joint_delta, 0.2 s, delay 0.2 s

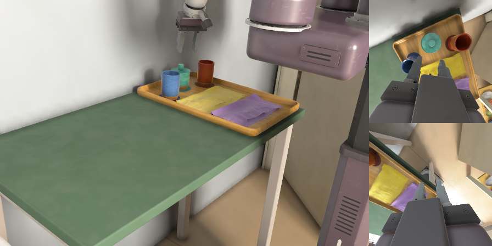R joints 37 11 56 96 1 17 -1, 304 -373 172, 0 0 -100, -60 -80 0, 30. L joints -33 49 23 70 -1 21 1, 515 -107 169, 25 -15 -96, -54 -84 -1, 44. Torso joints 834. Base. Camera -287 925 480, 55 -72 -41, -77 -63 6

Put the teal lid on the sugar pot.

R500500500500500500500500 L500446517552500491500500 B500500500
